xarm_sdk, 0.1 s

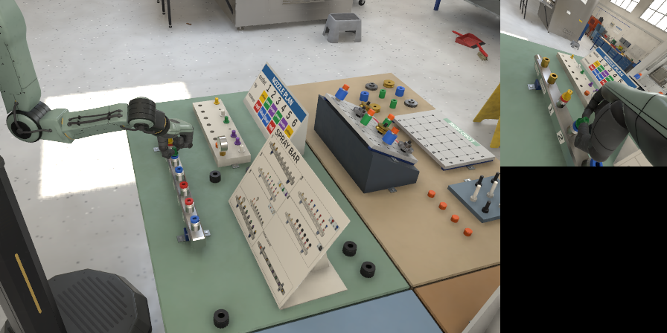R 390 -234 117, 6 3 -100, 99 13 6, 1, tips 22 41 128, 25 68 130, 8 54 76, -13 52 67. Base. Camera -339 -1176 977, 60 52 -61, 67 -74 3
arm.set_servo_cartesian([390.2, -234.0, 116.5, 176.4, -1.1, 97.3])
arm.set_gripper_position(7)
arm.move_thumb(22.0, 40.9, 128.0)
arm.move_index(24.5, 68.3, 129.8)
arm.move_middle(8.4, 53.7, 76.2)
arm.move_ring(-13.5, 52.0, 67.5)
base.move(0.0, 0.0, 0.0)

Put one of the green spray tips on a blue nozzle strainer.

arm.set_servo_cartesian([390.2, -234.1, 112.4, 176.4, -1.0, 97.3])
arm.set_gripper_position(0)
arm.move_thumb(23.2, 47.9, 125.0)
arm.move_index(25.6, 61.6, 126.6)
arm.move_middle(8.5, 53.3, 76.5)
base.move(-0.1, 0.0, 0.0)
